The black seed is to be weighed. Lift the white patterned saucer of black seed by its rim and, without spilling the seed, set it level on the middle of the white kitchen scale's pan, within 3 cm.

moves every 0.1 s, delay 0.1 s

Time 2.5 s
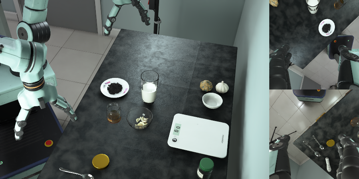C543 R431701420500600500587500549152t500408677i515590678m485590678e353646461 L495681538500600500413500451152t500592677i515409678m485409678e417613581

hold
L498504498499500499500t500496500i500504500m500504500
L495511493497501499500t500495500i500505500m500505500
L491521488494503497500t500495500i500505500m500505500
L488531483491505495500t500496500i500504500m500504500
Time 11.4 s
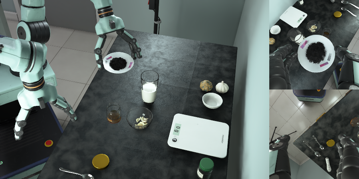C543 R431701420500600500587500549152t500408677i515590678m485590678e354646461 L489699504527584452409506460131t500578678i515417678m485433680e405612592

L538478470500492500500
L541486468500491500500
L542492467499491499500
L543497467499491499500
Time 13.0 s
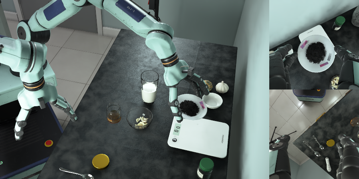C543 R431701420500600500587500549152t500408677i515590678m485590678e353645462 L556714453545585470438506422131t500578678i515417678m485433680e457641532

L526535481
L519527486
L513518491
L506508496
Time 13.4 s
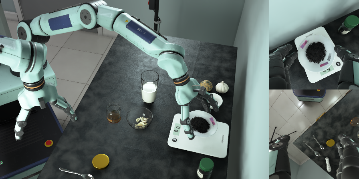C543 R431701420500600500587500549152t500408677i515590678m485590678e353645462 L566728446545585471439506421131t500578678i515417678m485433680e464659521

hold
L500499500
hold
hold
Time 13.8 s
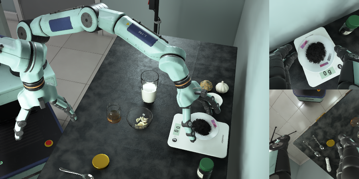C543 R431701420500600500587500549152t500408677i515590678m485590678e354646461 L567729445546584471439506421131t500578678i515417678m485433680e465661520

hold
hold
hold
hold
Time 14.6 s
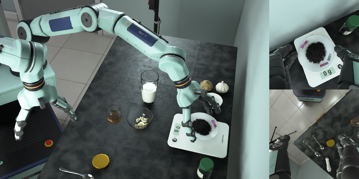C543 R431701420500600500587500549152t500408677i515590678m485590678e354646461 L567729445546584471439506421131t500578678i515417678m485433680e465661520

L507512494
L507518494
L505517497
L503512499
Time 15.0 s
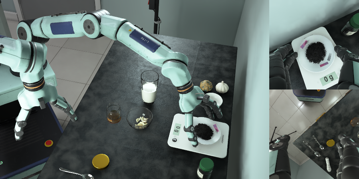C543 R431701420500600500587500549152t500408677i515590678m485590678e353646461 L570735443546584471439506421131t500578678i515417678m485433680e467667517

L501507500
L500504500
hold
hold
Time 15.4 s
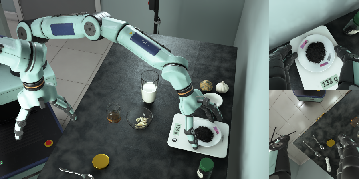C543 R431701420500600500587500549152t500408677i515590678m485590678e354646461 L570737443546584471439506421131t500578678i515417678m485433680e468669517

hold
Lt500498500m500503500
Lt500499500m500501500
Lt500501500m500499500
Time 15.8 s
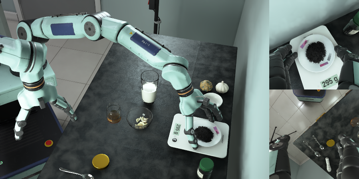C543 R431701420500600500587500549152t500408677i515590678m485590678e353646461 L570737443546584471439506421131t500579678i515417678m485433680e468669517

Li500499500
Lt500501500i500498500m500499500
Lt500501500i500498500m500498500
Lt500504500i500496500m500496500
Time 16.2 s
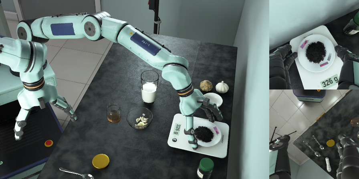C543 R431701420500600500587500549152t500408677i515590678m485590678e353646461 L570737443546584471439506421134t500580678i515416678m485432680e468669517

Lt500507500i500494500m500487500
Lt500507499i500496500m500482498
Lt500507498i500500501
L500499500t500505498i500502500m500495498
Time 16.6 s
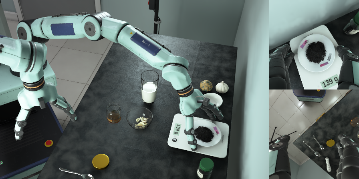C543 R431701420500600500587500549152t500408677i515590678m485590678e354646461 L570737443546584471439506421152t500587677i515410678m485416679e468669517

L500493500t500500499i500503500
L498486500t500497501i500503500m500501500
L495476503t500497501
L490468507
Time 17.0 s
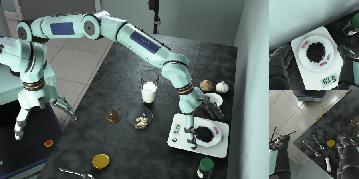C543 R431701420500600500587500549152t500408677i515590678m485590678e353646461 L570734443546584471439506421151t500588676i515414678m485414678e467668517

L484462511
L478462513
L476465515
L477470515
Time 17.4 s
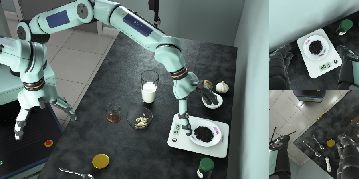C543 R431701420500600500587500549152t500408677i515590678m485590678e354646461 L562718448546584471439506421150t500587677i515414678m485415678e462654523

L482478512
L488487507
L495495503
L498498501
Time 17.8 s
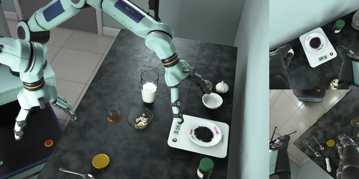C543 R431701420500600500587500549152t500408677i515590678m485590678e354646461 L556710453546584471439506421150t500587677i515414678m485415678e456642529

hold
L500500500
hold
hold
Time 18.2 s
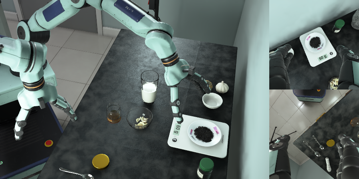C543 R431701420500600500587500549152t500408677i515590678m485590678e353646461 L556710453546584471439506421150t500587677i515414678m485415678e456641529

hold
hold
hold
hold
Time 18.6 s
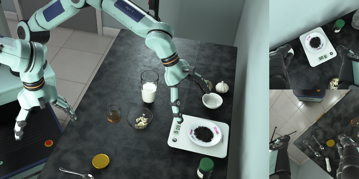C543 R431701420500600500587500549152t500408677i515590678m485590678e354646461 L556710453546584471439506421150t500587677i515414678m485415678e456642529

hold
hold
hold
hold
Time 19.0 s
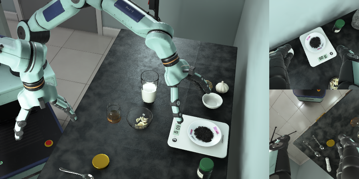C543 R431701420500600500587500549152t500408677i515590678m485590678e354646461 L556710453546584471439506421150t500587677i515414678m485415678e456642529

done
